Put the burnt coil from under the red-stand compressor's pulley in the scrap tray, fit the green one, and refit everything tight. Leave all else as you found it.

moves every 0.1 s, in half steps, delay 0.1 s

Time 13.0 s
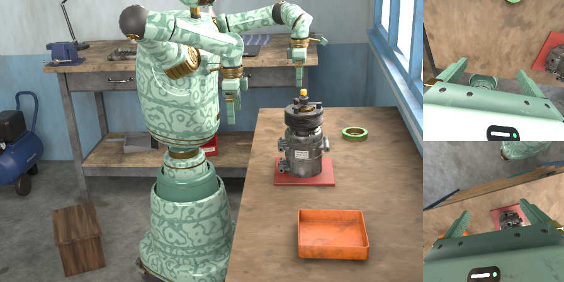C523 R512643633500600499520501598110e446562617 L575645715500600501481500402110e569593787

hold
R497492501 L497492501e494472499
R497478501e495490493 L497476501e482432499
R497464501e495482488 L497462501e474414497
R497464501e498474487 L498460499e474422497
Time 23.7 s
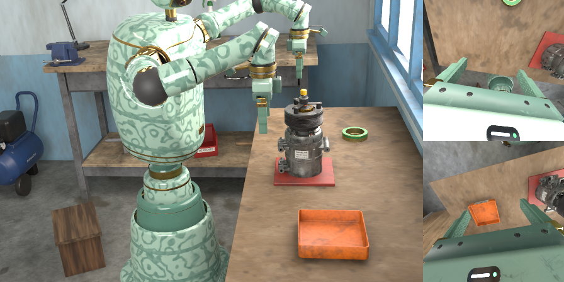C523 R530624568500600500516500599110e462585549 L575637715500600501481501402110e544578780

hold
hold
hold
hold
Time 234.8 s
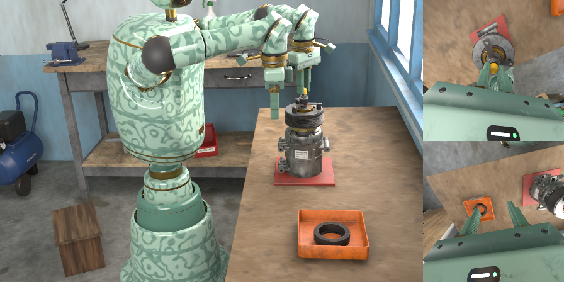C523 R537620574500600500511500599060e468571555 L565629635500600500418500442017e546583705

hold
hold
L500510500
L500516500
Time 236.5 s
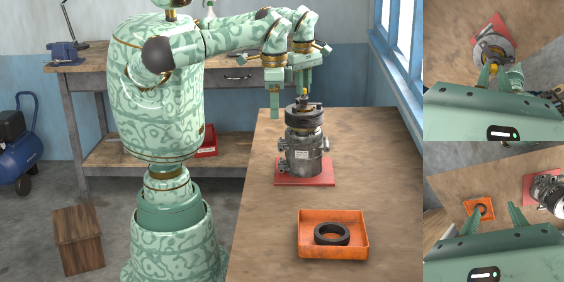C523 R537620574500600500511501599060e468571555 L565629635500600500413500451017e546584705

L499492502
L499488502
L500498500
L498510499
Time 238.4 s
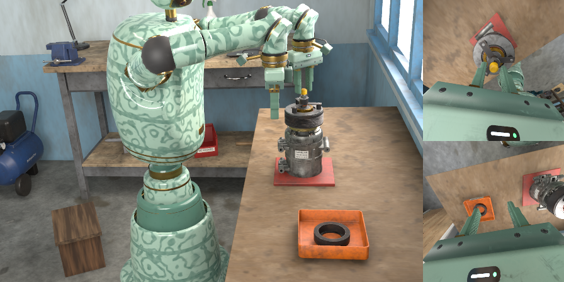C523 R537620574500600500511501599060e468571555 L565627636500600500413500451030e546582704

L500486500
hold
hold
L499498502500500500470
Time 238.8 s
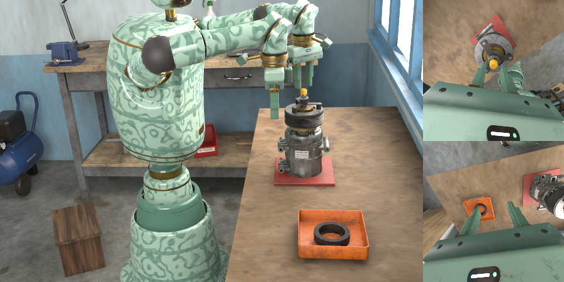C523 R537620574500600500511501599060e468571555 L565624635500600500413500451030e545581704

hold
hold
hold
L498500499
L498508499
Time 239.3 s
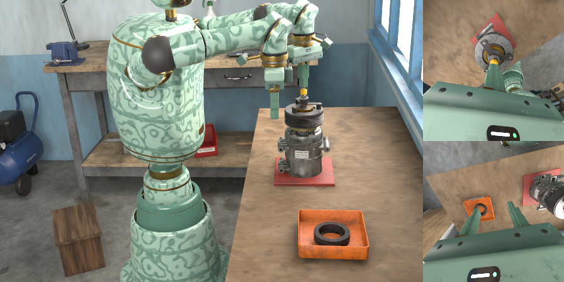C523 R537620574500600500511501599060e468571555 L565624636500600500413500451000e545581704

L499514502
L499516502
L499518502
L500526500
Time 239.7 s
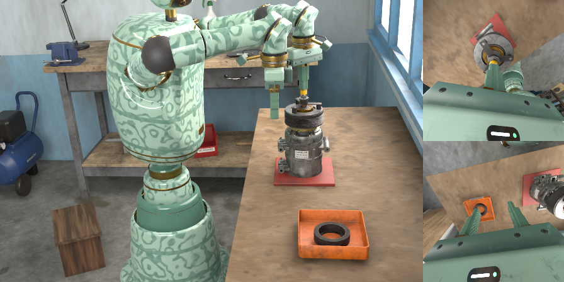C523 R537620574500600499511501599060e468571555 L565626635501600500413501451000e546582705

L500532500
hold
L502528501
L502510501
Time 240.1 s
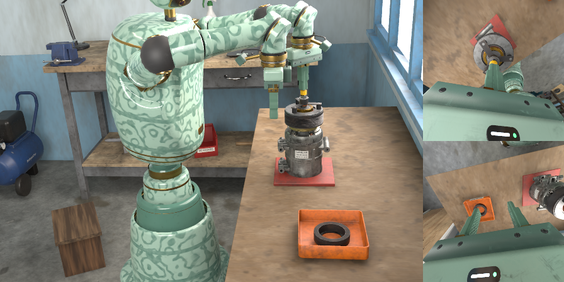C523 R537620574500600499511501599060e469571555 L565626635501600499413501451000e546582705

L499492502
L499488502
L499490502
hold
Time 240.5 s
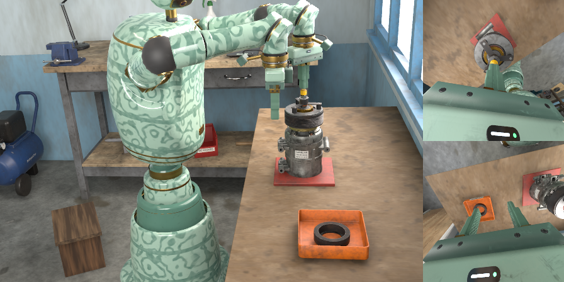C523 R537620574500600500511501599060e468571555 L565625636500600500413500451000e545581704

hold
L500500500500500500540
L500498500500500500540
L497498501500500500534
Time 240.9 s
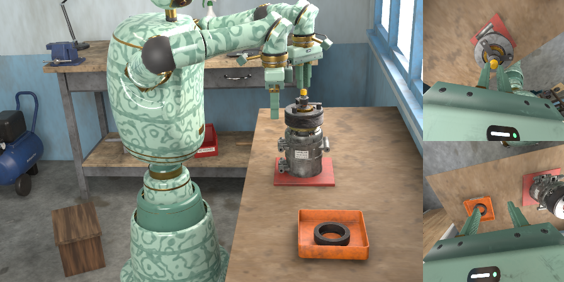C523 R537620574500600500511501599060e468571555 L566625635500600500413500451040e545581704

hold
L500494500
L500468500
L498442503
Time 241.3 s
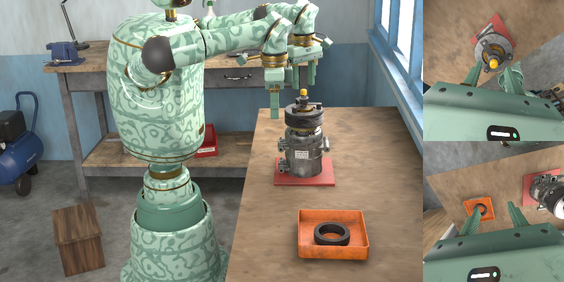C523 R538620574500600500511501599060e468571555 L565622635500600500413500451049e545579703

L502442517500492500500
L510458535500484500500
L520482565500476500500
L525504588499472502500
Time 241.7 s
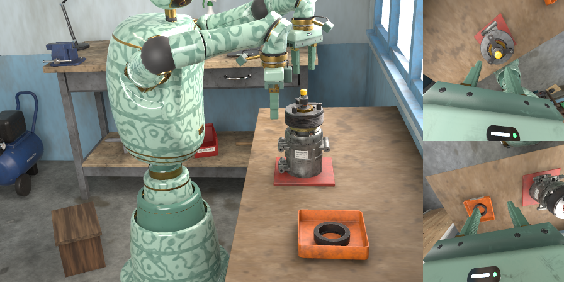C523 R537620574500600500511500599060e468571555 L568613643500600500419501442049e546573710

L527514601499470502500
L529516602500470500500
L527514601502470501500
L527514598502470501500
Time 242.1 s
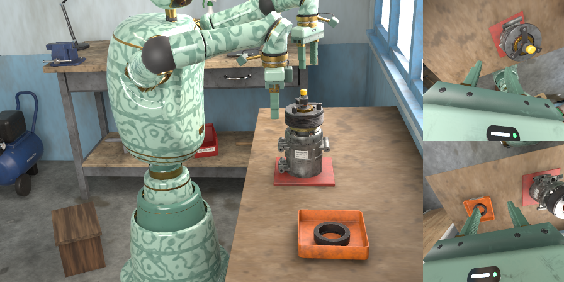C523 R537620574500600500511500599060e468571555 L574616665500600500434500425049e552573733

L525512586502474501500
L519510567500480500500
L509506537500490500500
hold
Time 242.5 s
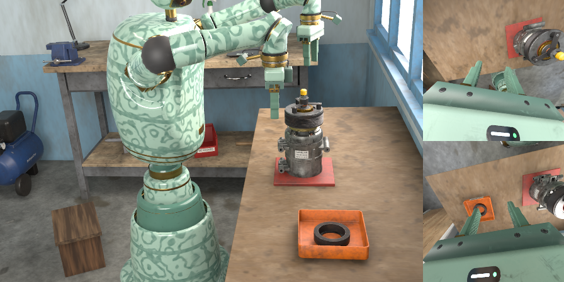C523 R537620574500600500511500599060e468571555 L579618679500600500446500416049e553574746

hold
hold
L491500472500500500488e502504476
L483500442e503504446
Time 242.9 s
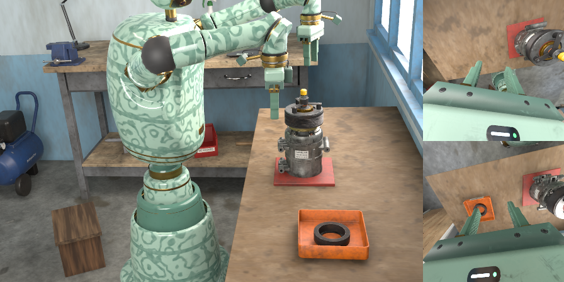C523 R537620574500600499511501599060e468571555 L578618677500600500446500416038e553574744

R498500499 L474500413
L468500399
L468500396
L468502396
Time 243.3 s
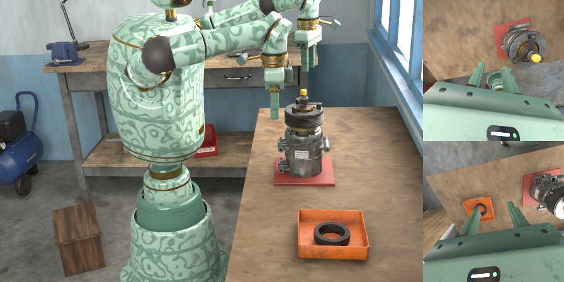C523 R537620574500600499511501599060e468571555 L572618656500600500446500416037e551573725

L469506394
L470514400
L479534432
L492552470
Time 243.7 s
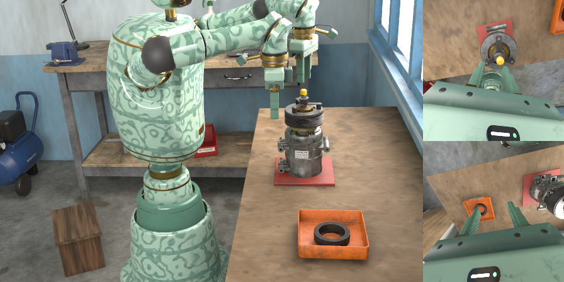C523 R537620574500600500511500599060e468571555 L565622636500600501446501416037e544576705

L500544493
L500526500
hold
hold
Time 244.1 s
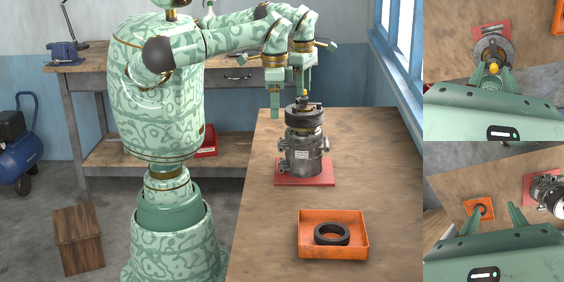C523 R537620574500600500511501599060e468571555 L565629635500600500446500416037e546580705

hold
L499500502500500500471
hold
hold
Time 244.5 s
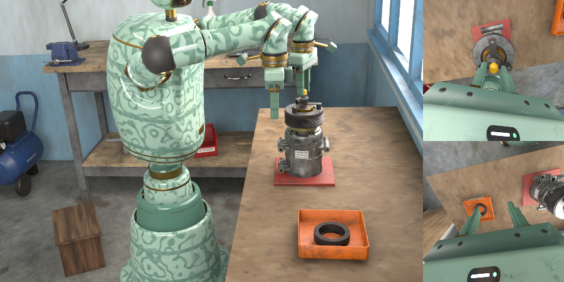C523 R537620574500600500511500599060e468571555 L565629635500600500446500416017e546580705

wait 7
L499496502
L499494502
hold
hold
hold
L499494502500500500532
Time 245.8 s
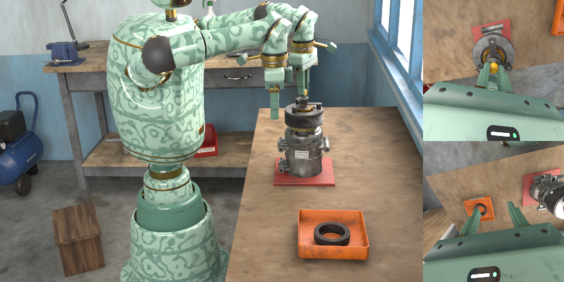C523 R537620574500600500511500599060e468571555 L565629635500600500446500416017e546580705

hold
L499494502
hold
L500484500
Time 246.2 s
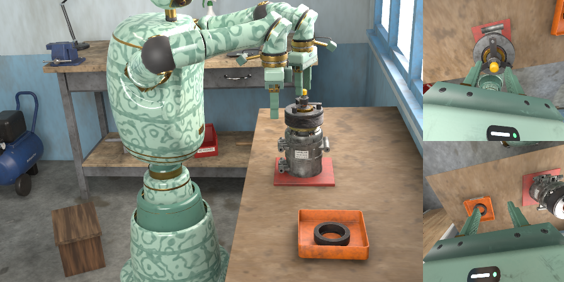C523 R537620574500600500511501599060e468571555 L565628636500600500446501416049e545579705

L497456501
L499442509
L503448523
L513466549
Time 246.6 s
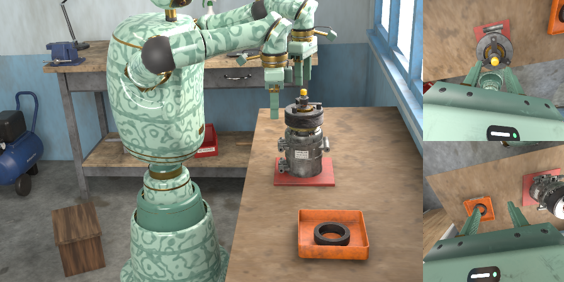C523 R537620574500600500511500599060e468571555 L566618638500600500446500416049e544574706

L524486578
L528500597
L529504602
L529506602
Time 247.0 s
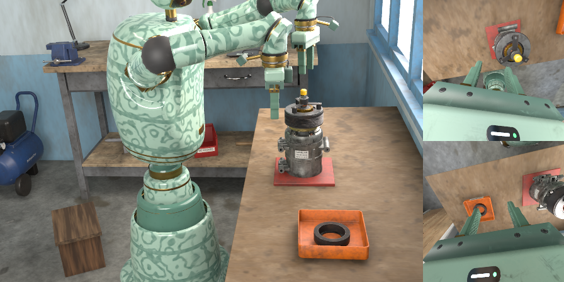C523 R537620574500600500511500599060e468571555 L572617657501600500446500416049e551572725

L527506601
L527506594
L521504579
L513502554
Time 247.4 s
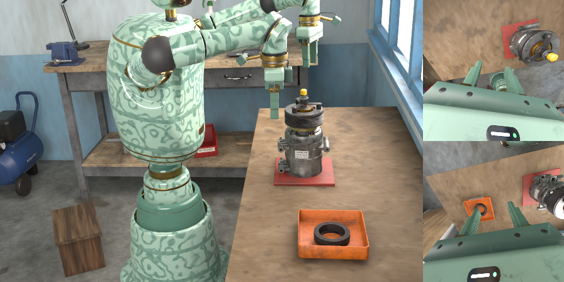C523 R537620574500600500511500599060e468571555 L578618676501600500446500416049e553574744

L506500522
hold
L498500499
hold
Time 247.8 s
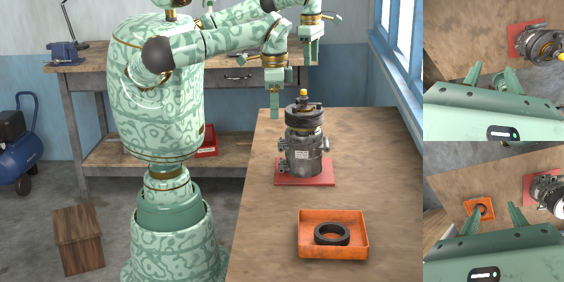C523 R537620574500600500511500599060e468571555 L579618679500600500446500416049e553574746

hold
hold
hold
hold
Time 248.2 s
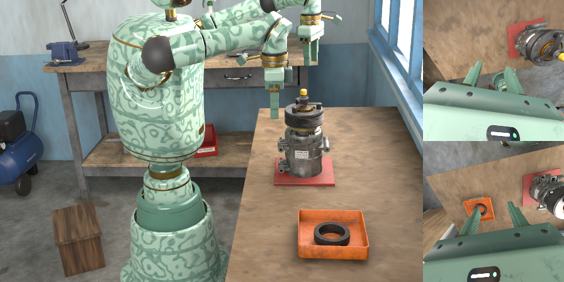C523 R537620574500600500511501599060e468571555 L579618679500600500446501416049e553574746

hold
hold
hold
hold
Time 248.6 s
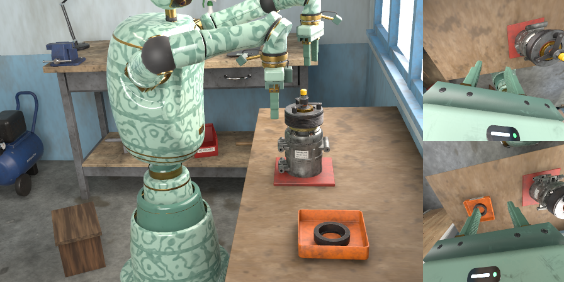C523 R537620574500600500511501599060e468571555 L579618679500600500446501416049e553574746

done
